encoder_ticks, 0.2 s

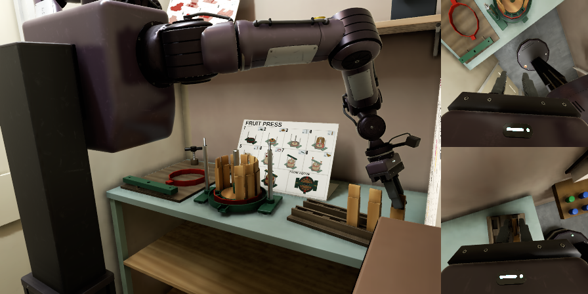R joints 97 55 -130 69 -70 -6 -152, 483 -555 142, -9 -40 -91, -98 21 0, 20. L joints 158 39 -115 127 -76 53 135, 332 135 479, 0 0 -100, -63 -78 0, 34. Torso joints 854. Base. Camera -394 -600 495, 80 55 -23, 55 -83 -5
3147,2671,570,2828,1253,1984,318,20,3846,2488,744,3497,1185,2650,3583,34,854,0,0,2048

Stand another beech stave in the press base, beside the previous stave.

3146,2670,570,2826,1252,1986,318,0,3845,2487,743,3496,1185,2649,3582,34,854,0,0,2048
